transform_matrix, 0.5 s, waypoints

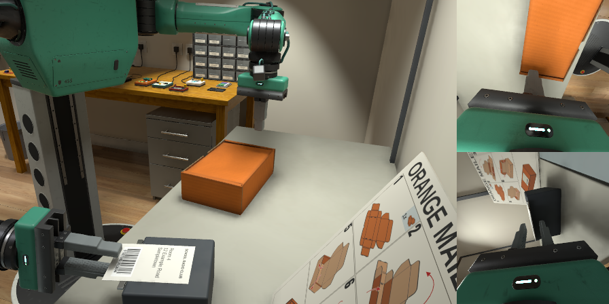R 654 -348 876, 82 55 -14, -11 -8 -99, 28. L 604 131 943, -1 0 -100, -97 -23 1, 0. Base. Camera 1009 -572 1213, -53 75 -39, 81 59 3
right matrix: 0.561 -0.112 0.820 0.654 -0.828 -0.081 0.555 -0.348 0.004 -0.990 -0.138 0.876; gripper: 0.028
left matrix: 0.230 -0.973 -0.009 0.604 -0.973 -0.230 -0.002 0.131 0.000 0.010 -1.000 0.943; gripper: 0.000
base: 0.000 0.000 0.000

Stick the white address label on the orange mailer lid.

right matrix: 0.560 -0.114 0.821 0.655 -0.829 -0.083 0.553 -0.348 0.005 -0.990 -0.141 0.876; gripper: 0.004
left matrix: 0.231 -0.973 -0.009 0.604 -0.973 -0.231 -0.004 0.131 0.001 0.009 -1.000 0.943
